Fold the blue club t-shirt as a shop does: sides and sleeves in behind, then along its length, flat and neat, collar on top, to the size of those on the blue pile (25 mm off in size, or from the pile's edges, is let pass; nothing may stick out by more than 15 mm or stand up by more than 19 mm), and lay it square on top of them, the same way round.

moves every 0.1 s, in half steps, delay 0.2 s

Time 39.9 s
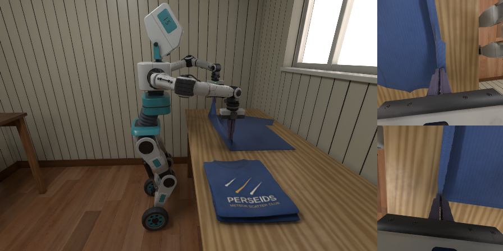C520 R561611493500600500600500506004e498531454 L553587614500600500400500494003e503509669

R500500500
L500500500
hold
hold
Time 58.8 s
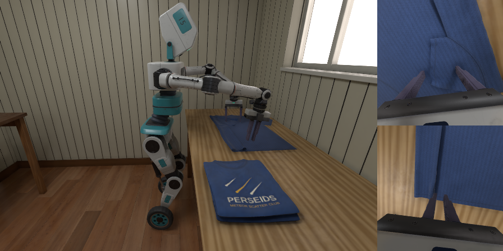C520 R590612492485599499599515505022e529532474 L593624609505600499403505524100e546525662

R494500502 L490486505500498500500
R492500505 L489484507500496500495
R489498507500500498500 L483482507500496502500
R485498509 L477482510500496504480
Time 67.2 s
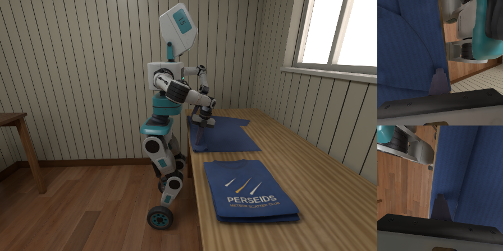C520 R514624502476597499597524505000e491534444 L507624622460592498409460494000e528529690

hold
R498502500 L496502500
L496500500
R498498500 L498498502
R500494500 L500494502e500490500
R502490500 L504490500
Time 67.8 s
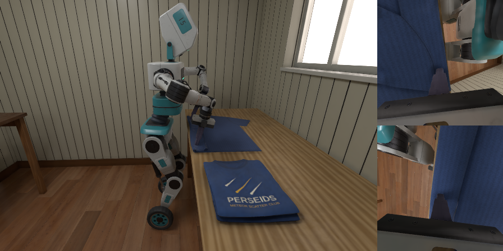C520 R514624502476597499597524505000e490534444 L507624622460592498409460494000e528529690

R506488500 L508488499500502500500
R510486499500498498500 L514486501500504498500
R514484499500498498536 L516484501498504496536
R518484501500500498500 L522484500
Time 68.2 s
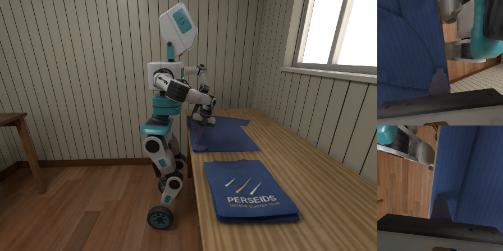C520 R514622502475597499597525505000e490534444 L507622622460591498409459495000e528527690

R524484502500500498500 L530484502500504496500
R532484501500500496500 L540484503500506494500
R538486499500498496500 L546484502500508494500
R544486500502498496500e521486506 L554486502499510492500
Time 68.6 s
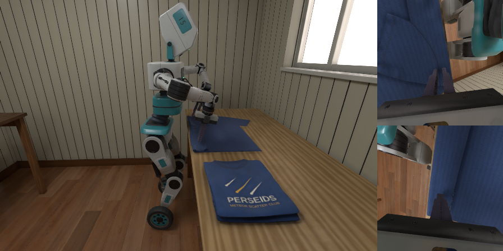C520 R519618502477597499597523505011e492532444 L513618622463593499407463499026e528525691

R550486500501498494500 L562486501499510490500
R556488501500498494500 L571488504499510490500e509484487
R560490501500498494500 L579488504497512490500
R566492501501498492500 L583492505497514488500
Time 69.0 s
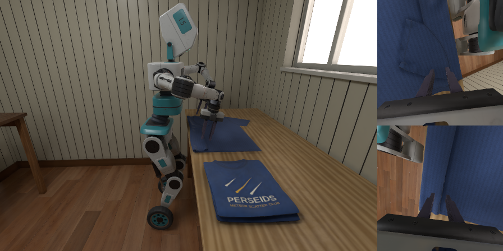C520 R528615502481598499598519507036e496530446 L524615623467595500406467504036e528523690

R570492500501498492500 L587494505499514486500
R574494500499498492500 L591494503499514486500
R576496502499498492500 L595494504497514486500
R576498502501498492500 L595498506497514486500e516492477
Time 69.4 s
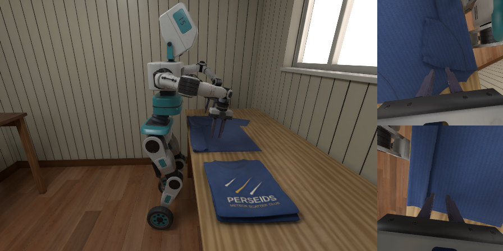C520 R544613502486599499599514509036e502529449 L545613623477597501404477516036e531521687

R576498502501498492500 L597500504499514486500e518492474
R576500500501498490500 L596500502499514488500
R574502502499498490500 L593502504499512488500
R572504502499498492500 L589504505499510488500
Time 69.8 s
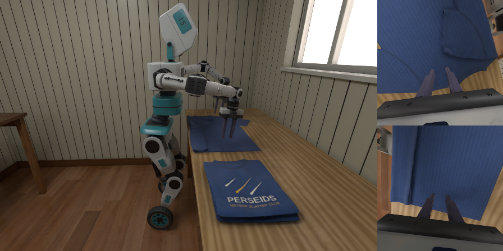C520 R561612503491600500599509510036e510530454 L566612624486599502405486527036e534520682

R570506500500498494500e533498529 L587504505497510488500
R566506501501500494500 L581506503497510490500
R562506501501500494500 L577506504499508490500
R556508499500498494500 L570506502499506492500
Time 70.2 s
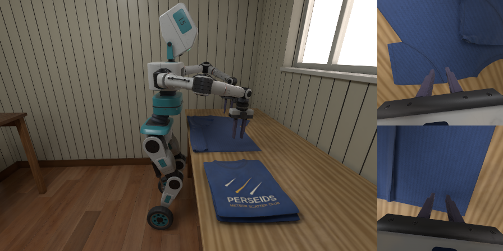C520 R577614503496600500599504511036e518530461 L585613625493600501406494535036e539522676

R550508500 L564508503500506494500
R546506500 L558508503500504494500
R542506501500500496500 L552508502
R536508501 L544506502500502496500
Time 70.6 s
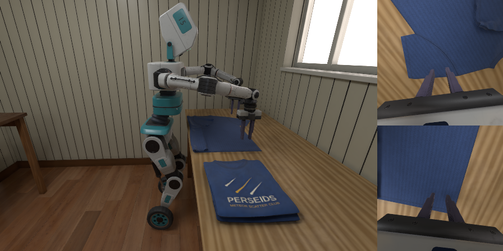C520 R589615503498600500599502512036e524532468 L600614626498600500408498539036e543526669

R530508502 L538506501
R526506502 L532506501
R520504500 L524506500
R512502499 L516502501
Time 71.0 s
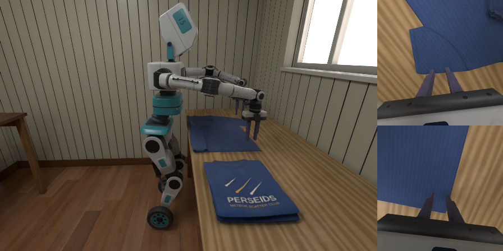C520 R596617503500600500599500512036e529534474 L610616626499600500409499540036e546529661

R508502499 L510502501
hold
hold
hold
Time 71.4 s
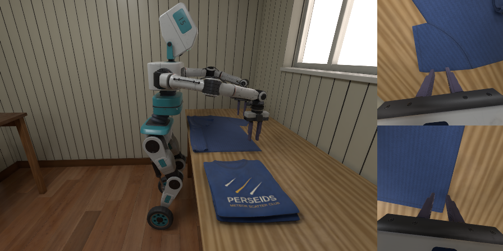C520 R599617503500600500599500512036e530534477 L613616627500600500409500540036e547531657

hold
B502500495
B508500484
L502500498 B513500473
R502502498 B513500473
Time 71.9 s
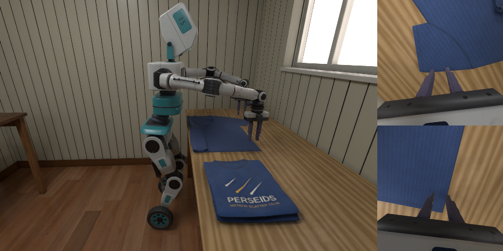C520 R599617502500600500599500511036e530534476 L614616626500600500409500541036e548531657

B508500485
hold
hold
hold
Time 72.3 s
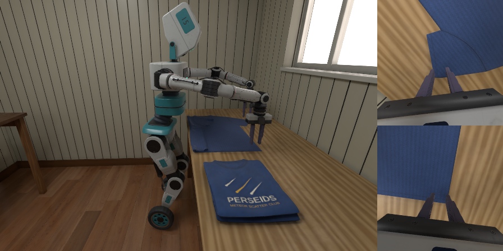C520 R599618492500600500600500505036e528534471 L622617614500600500412500547036e558531650

hold
hold
hold
R500502500 L500502500
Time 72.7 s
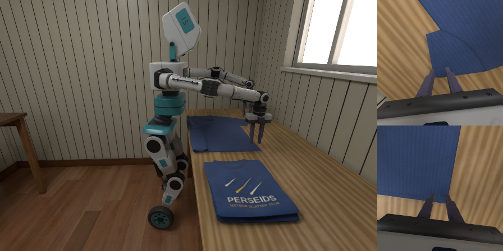C520 R598617493500600500600500505036e528534471 L621616615500600500412500547036e557531650

R500504500 L500504500
R500508500 L502508500
R502512500 L502512500
R502514498 L502516500
R500514498 L502516500
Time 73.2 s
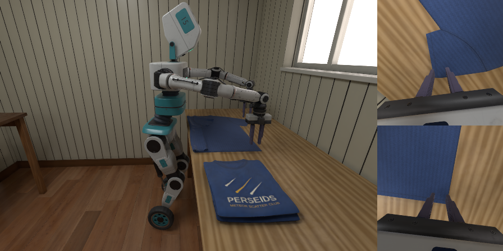C520 R598618493500600500600500505036e528535471 L621617615500600500412500547036e557532650

R502516500 L502516500
R502516500 L502518500
R502516500 L504518499
R502516498 L504516499
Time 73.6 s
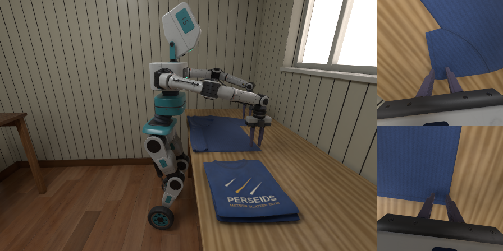C520 R599622492500600500600500505036e529537472 L622621615500600500412500547036e558534648

R500514498 L502516500
R500512498 L500514500
R502508500 L502508500
R502506500 L502506500
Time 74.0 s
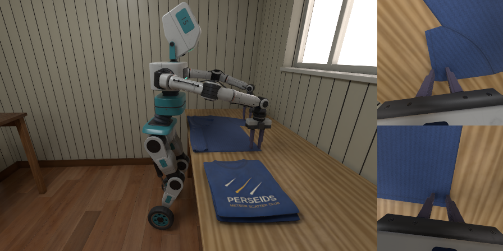C520 R599625492500600500600500505036e529538473 L622625615500600500412500547036e558536647

hold
hold
R500506500500500500494 L500504500500500500494
hold
hold
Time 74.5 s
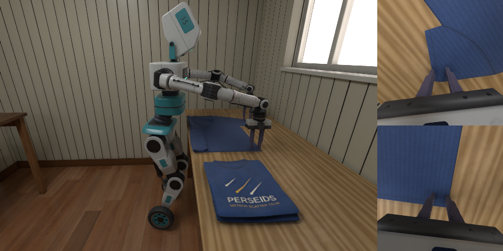C520 R599625492500600500600500505036e529539474 L622625615500600500412500547036e558537646

hold
hold
hold
R500506500500500500495 L500506502500500500496
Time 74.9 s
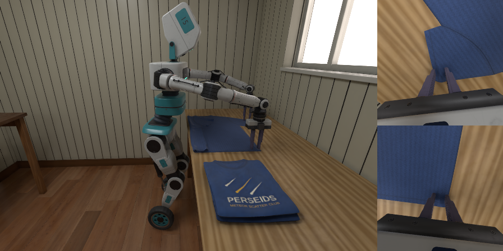C520 R599625492500600500600500505031e529539473 L622625615500600500412500547030e558537646

R498506498 L498506502
R496506499500500500496 L495504505500500502495
R494506499 L493504505
R492506499500500500495 L494506503500500500495
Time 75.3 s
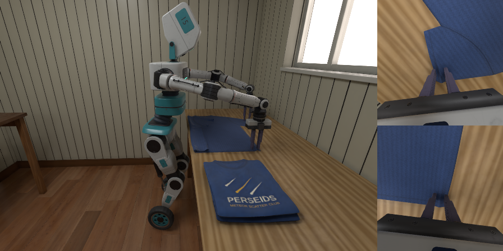C520 R599625492500600500600500505026e529539473 L622625615501600500412501547026e558537647

R492506499 L494506503
R494506499500500500496 L494504503500500502496
R494506499 L493504505
R494506499500500500494 L495506505500500500494
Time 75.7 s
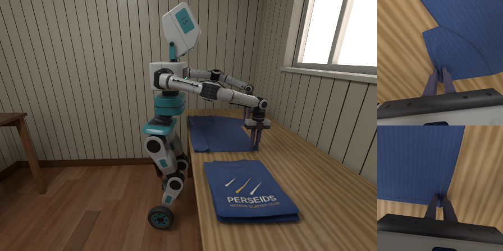C520 R598625492500600500600500505017e528539472 L621625615501600500412501547016e557536649

R492506499500500500494 L495506505502500500494
R492506499 L493504505
R490506498 L491504505
L491506505
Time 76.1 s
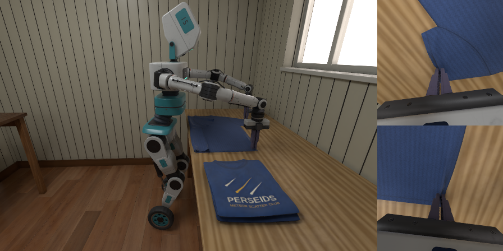C520 R597625492501600500600499505005e527538470 L620625616501600500412501547005e557536650

R494506499
hold
L498504502500500502500
hold
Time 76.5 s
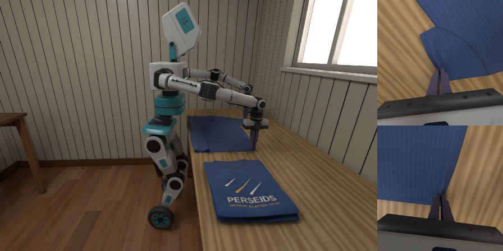C520 R596625492501600500600499505005e526538469 L619625617501600500412501547005e557535652

hold
R498504498 L498502500
L496498501502500500500
R498502498 L496492501504500497500
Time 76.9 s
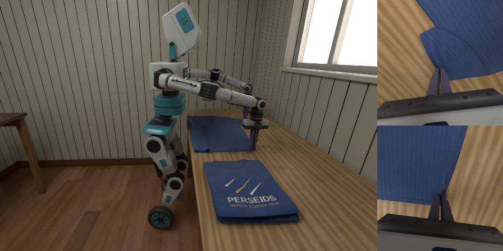C520 R595625492501600500600499505005e526538469 L619625617500600500412500547005e557535652

R498498498 L496484501506500497500
R498496498 L494474499508500497500
R498494500 L492470499510498496500
R498490500 L488466502511498494500
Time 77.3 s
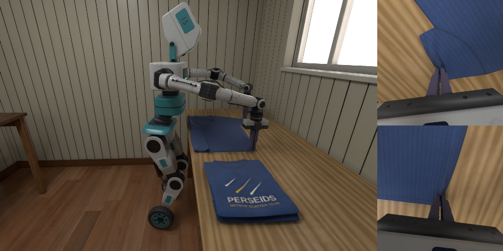C520 R595625492500600500600500505005e526538469 L618623617502600503412500547005e557533653

R500488500 L486464500511498494500
R500488500 L484460498511498494500
R498490500 L480458499514496496500
R496488501 L476456500514494496500
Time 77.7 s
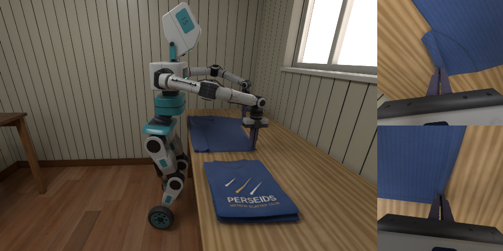C520 R595623492501600500600499505005e526537468 L616615617506599511411500546005e556527655

R496488501 L473454498513494494500
R498488500 L471456498515494494500
R498488498 L469456499515492494500
R496488499 L467458497514490496500e495462491
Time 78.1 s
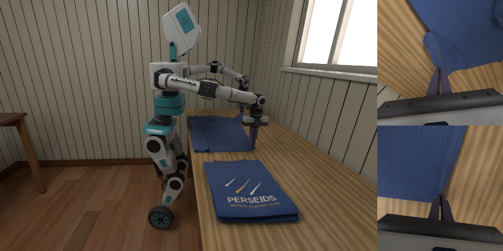C520 R594620492501600500600499505005e525536467 L610605616510597522409500542005e555520656

R496488499 L465460497514490496500
R496490501 L463462498514490496500
R494492501 L461466498512488496500
R494492499 L461470498512488498500
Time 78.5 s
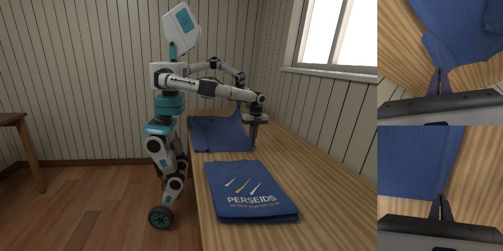C520 R593618492501600500600499505005e524534466 L603596616513594533407500536005e554512654

R496492499 L463474498510488498500
R496492499 L465478497508488499500
R496492501 L467482497508488499500
R496494501 L469486499508488499500
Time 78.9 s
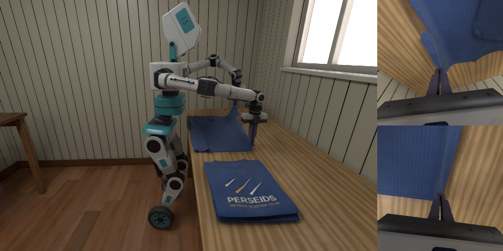C520 R592616492501600500600499505005e523533465 L595590615512590541404500527005e554507652

R496498501 L473488498506490499500
R496498499 L478492499504492501500
L482496499504492501500
R498498500 L486498498502494500500
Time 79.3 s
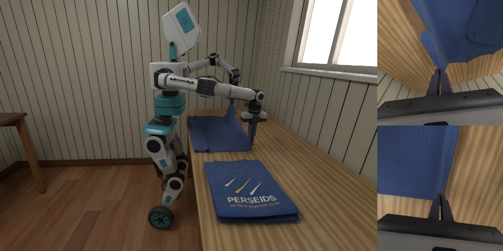C520 R591615492501600500600499505005e523533464 L588586615509588546402500519005e553504649

L492498499
L496498501
hold
hold
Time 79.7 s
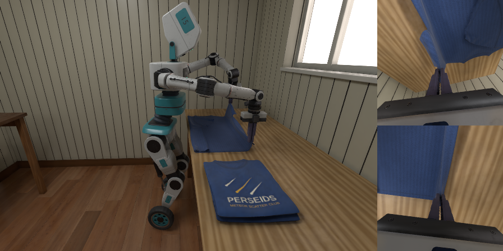C520 R591614492501600500600499505005e522532464 L586586615508588548401500516005e553504649

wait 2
B499500500
B491500498
B477500495
L496498501 B462500492
B455500490
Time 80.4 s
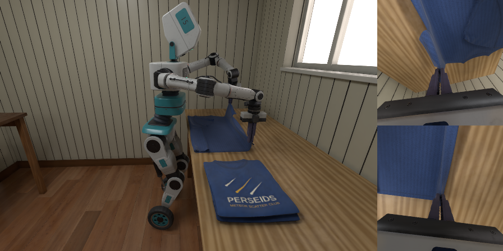C520 R590615492500600500600500505005e521532464 L585586615508588548401500516005e552504649

B458501490
B469501493
B486500497
hold
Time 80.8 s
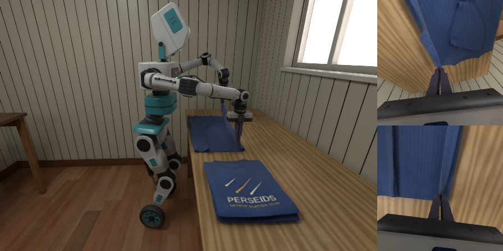C520 R569614491501600500600499502005e500532465 L567586614509587548402500519005e537504649

hold
hold
hold
hold
